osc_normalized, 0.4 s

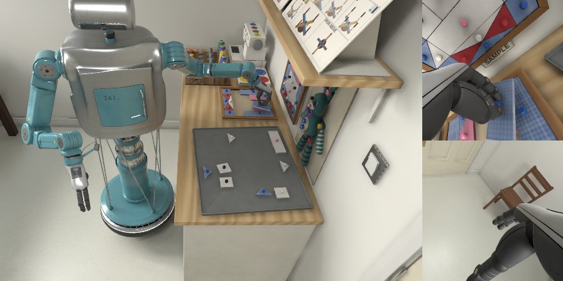R 422 -185 46, 0 0 -100, 100 0 0, 96, tips 15 -12 123, 21 106 124, 4 106 125. L 37 733 71, 1 0 -100, -12 -99 0, 7, tips 15 -35 124, 24 -57 126, 7 -57 126. Base. Camera 1211 4 986, -69 26 -67, 30 95 6

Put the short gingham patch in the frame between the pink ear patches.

[0.000, 0.000, 0.000, 0.000, 0.000, 0.000, -1.00, 0.000, 0.000, 0.000, 0.000, 0.000, 0.000, 0.000, 0.000, 0.000, -0.395, 0.162, -0.051, -0.004, -0.002, 0.540, 1.00, 0.000, 0.000, 0.000, 0.000, 0.000, 0.000, 0.000, 0.000, 0.000, 0.000, 0.000, 0.000]
